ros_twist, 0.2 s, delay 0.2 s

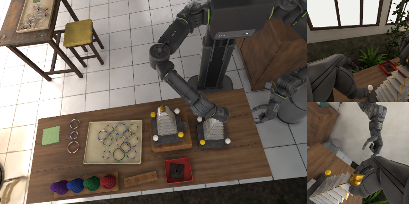R 553 -122 1124, -1 -1 -100, -2 100 -1, 27, tips 13 20 105, 20 59 105, 5 59 105, -8 34 56, -18 33 50. L 558 43 1114, 2 -64 -77, -100 -3 0, 28, tips 12 -11 104, 12 -67 105, 5 -36 62, -8 -34 55, -18 -33 50. Base. Camera 892 -304 2073, -41 -13 -90, -1 99 -14

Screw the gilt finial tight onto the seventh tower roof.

right_twist: {linear: {x: 0.001, y: 0.002, z: -0.002}, angular: {x: 0.01, y: -0.02, z: 0.55}}
right_gripper: {position: 0.005}
right_thumb: {thumb_x: 0.001, thumb_y: 0.033, thumb_z: -0.009}
right_index: {index_x: -0.005, index_y: -0.005, index_z: -0.005}
right_middle: {middle_x: 0.000, middle_y: -0.004, middle_z: -0.005}
right_ring: {ring_x: 0.000, ring_y: 0.000, ring_z: -0.011}
right_little: {little_x: -0.001, little_y: 0.000, little_z: -0.005}
left_twist: {linear: {x: -0.001, y: -0.002, z: 0.001}, angular: {x: 0.00, y: 0.00, z: 0.00}}
left_gripper: {position: 0.028}
left_thumb: {thumb_x: 0.000, thumb_y: 0.000, thumb_z: 0.000}
left_index: {index_x: 0.000, index_y: 0.000, index_z: 0.000}
left_middle: {middle_x: 0.000, middle_y: 0.000, middle_z: 0.000}
left_ring: {ring_x: 0.000, ring_y: 0.000, ring_z: 0.000}
left_little: {little_x: 0.000, little_y: 0.000, little_z: 0.000}
cmd_vel: {linear: {x: 0.000, y: 0.000}, angular: {z: 0.00}}
